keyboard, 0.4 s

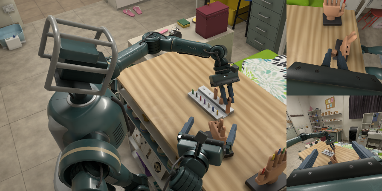R 130 638 575, 44 7 90, 89 -13 -43, 110. L 275 895 938, 15 80 -59, -97 1 -23, 18. Base. Camera 1878, -6 66 75, 100 10 0

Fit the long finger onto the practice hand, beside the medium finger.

L> a6 r12 s17 e2 x18
